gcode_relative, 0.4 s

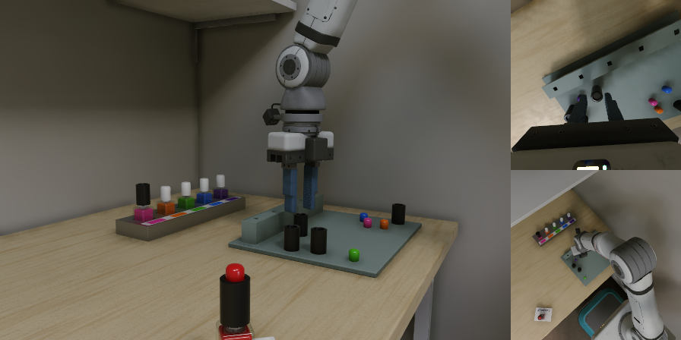R 540 -81 63, 0 0 -100, -36 -93 0, 32. Camera 239 583 225, 50 -85 -14, -86 -51 1

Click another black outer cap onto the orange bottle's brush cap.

G91 G1 X-1.3 Y-0.7 Z-6.4
